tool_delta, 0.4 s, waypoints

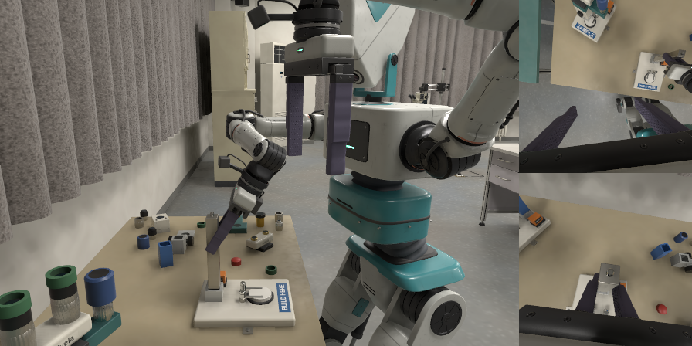R -114 376 814, -53 85 -1, -1 0 100, 28. L 80 105 539, 0 100 0, -31 0 95, 128. Base. Camera 1284, 0 24 97, 100 0 0

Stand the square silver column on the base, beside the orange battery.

R495500508500500500472 L500500500 B500500500
